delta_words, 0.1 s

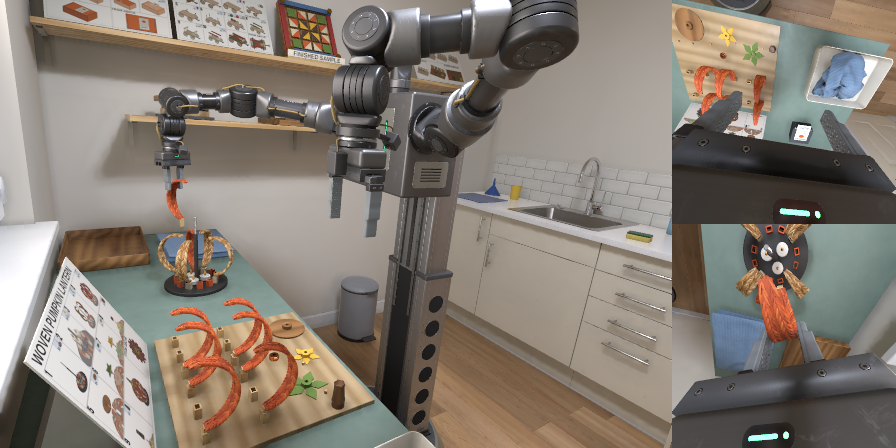R -553 253 1332, 0 100 0, -52 0 -85, 36. L 36 156 626, 0 100 0, 46 0 -89, 110. Base. Camera 598, 2 25 97, 100 -7 0

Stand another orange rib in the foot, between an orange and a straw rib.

R down 30 away 6 cw 1 close 36 L left 1 away 1 tipaway 0 B500500500
